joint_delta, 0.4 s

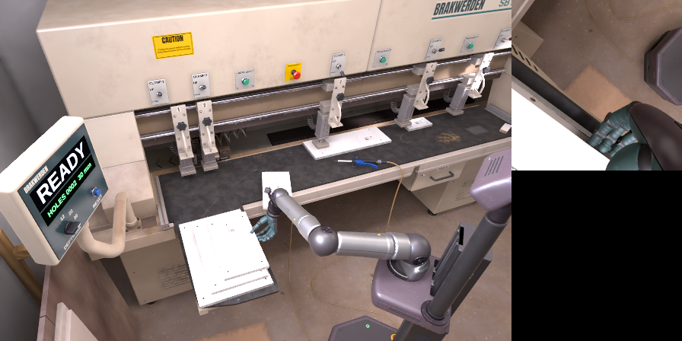R joints -32 77 -71 77 -88 -76 -94, 691 32 72, 55 62 -56, -38 -42 -83, 33, tips 15 23 125, 21 70 126, 3 71 125, -13 71 122, -27 73 110. Torso joints 783. Base. Camera 213 967 1327, 35 -68 -64, -89 -46 0

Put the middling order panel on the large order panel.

R501511497423484502577499t500500500i500500500m501499501r500501500l500499500 B500500500
